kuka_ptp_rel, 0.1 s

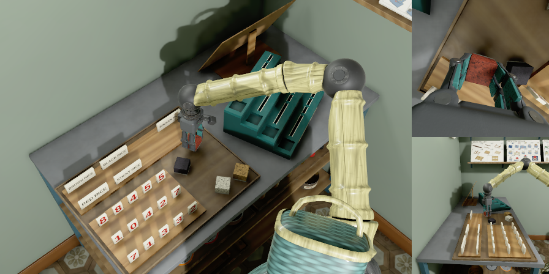R joints 130 30 43 99 -58 -63 14, 792 -156 69, 0 1 -100, -55 84 0, 49. Torso joints 499. Base. Camera -48 293 1337, 52 -31 -80, -52 -85 0

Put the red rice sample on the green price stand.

PTP_REL {A1 1.17, A2 1.16, A3 0.01, A4 -0.28, A5 0.43, A6 -1.51, A7 -1.27}
GRIP(39.7)
